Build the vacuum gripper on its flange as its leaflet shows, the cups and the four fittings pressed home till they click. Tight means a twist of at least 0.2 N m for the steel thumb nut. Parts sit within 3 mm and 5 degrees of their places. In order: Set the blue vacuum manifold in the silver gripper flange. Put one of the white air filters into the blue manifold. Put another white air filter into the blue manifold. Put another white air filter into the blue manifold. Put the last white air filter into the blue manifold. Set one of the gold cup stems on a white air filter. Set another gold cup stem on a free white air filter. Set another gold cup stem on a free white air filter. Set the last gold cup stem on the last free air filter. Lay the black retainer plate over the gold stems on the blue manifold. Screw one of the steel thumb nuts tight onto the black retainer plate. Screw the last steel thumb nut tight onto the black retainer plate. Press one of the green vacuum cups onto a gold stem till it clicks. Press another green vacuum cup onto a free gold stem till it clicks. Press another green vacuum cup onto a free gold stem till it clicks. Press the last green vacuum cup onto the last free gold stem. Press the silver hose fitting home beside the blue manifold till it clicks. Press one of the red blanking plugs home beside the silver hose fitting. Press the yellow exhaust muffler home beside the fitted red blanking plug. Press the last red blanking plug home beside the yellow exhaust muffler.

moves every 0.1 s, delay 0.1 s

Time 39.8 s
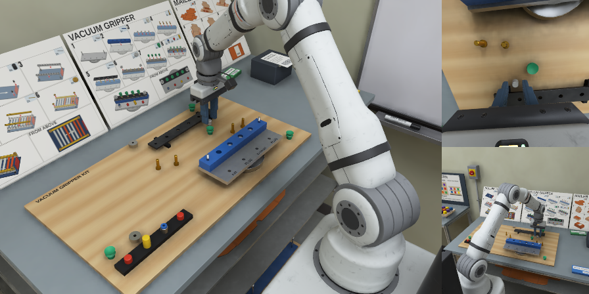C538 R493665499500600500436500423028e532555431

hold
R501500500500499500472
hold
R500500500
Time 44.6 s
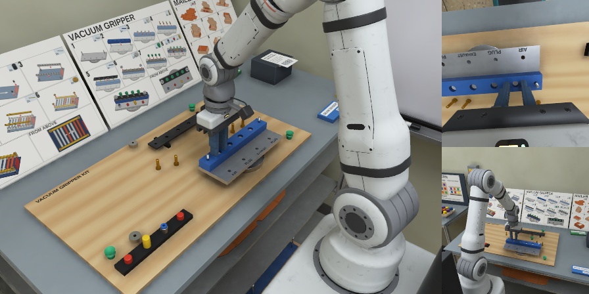C538 R499655447500600501436500423023e543532396

R487491505
R473489506
R462491504
R454495500
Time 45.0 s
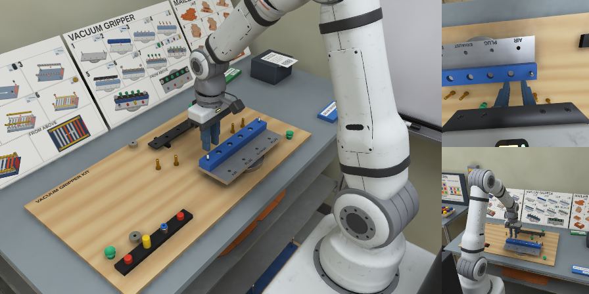C538 R492651449500600501436500423023e542533397

R451499497
R451502494
R452504493
R456508494
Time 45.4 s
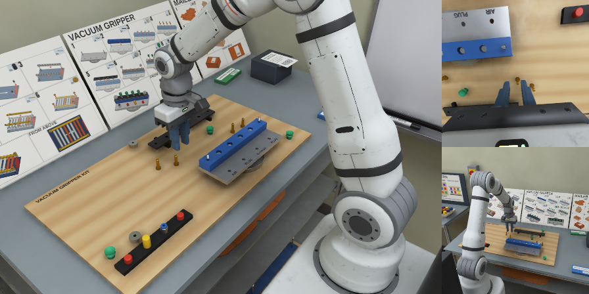C538 R473651448500600501436501423023e531537399

R463511495
R477513497
R489512498
R498507499
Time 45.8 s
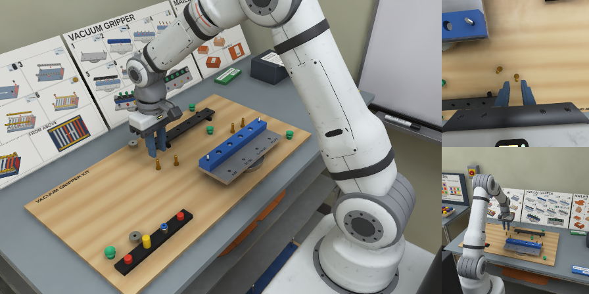C538 R460656446500600501436501423023e521543401

hold
hold
hold
R500506500
R500511499
